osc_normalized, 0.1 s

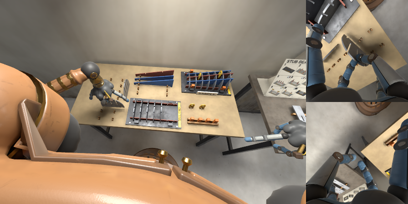R 378 -516 247, 0 0 -100, 97 23 0, 14, tips 0 -17 179, 144 0 159, 0 17 179, -143 0 160. L 404 427 133, 0 0 -100, -98 -22 0, 0, tips 0 8 178, 126 0 172, 0 -9 178, -125 0 173. Base. Head 17 62. Camera 95 19 868, 45 14 -88, 29 -96 0

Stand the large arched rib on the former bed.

[0.000, 0.000, 0.000, 0.000, 0.000, 0.000, 0.85, 0.000, 0.000, 0.000, 0.000, 0.000, 0.000, 0.000, 0.000, 0.000, 0.000, 0.000, 0.000, 0.001, -0.004, 0.147, 0.000, -0.001, -0.007, 1.00, 0.000, 0.000, 0.000, -0.010, 0.000, 0.004, 0.000, 0.000, 0.000, 0.000, 0.000, 0.000, 0.000, 0.000, 0.000, 0.000, 0.000]
